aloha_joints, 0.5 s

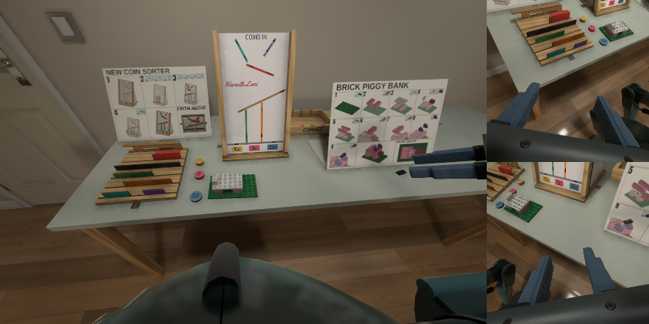R joints 103 122 -82 130 -57 66 -33, 309 -376 216, 58 49 -65, 65 -76 1, 41. L joints 55 145 -72 116 -13 63 -88, 228 471 222, 59 -49 -64, -64 -76 -1, 73. Torso joints 256. Base. Head -5 43. Camera 112 -7 439, 73 -6 -68, -9 -100 0
[0.956, 2.530, -1.254, 2.027, -0.227, 1.098, -1.539, 0.67, 1.803, 2.126, -1.434, 2.268, -0.997, 1.160, -0.579, 0.38, 0.256, 0.000, 0.000, 0.000, -0.089, 0.752]

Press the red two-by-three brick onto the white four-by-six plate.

[0.955, 2.529, -1.253, 2.027, -0.227, 1.098, -1.539, 0.67, 1.803, 2.125, -1.435, 2.267, -0.998, 1.159, -0.579, 0.38, 0.256, 0.019, -0.041, 0.000, -0.089, 0.752]
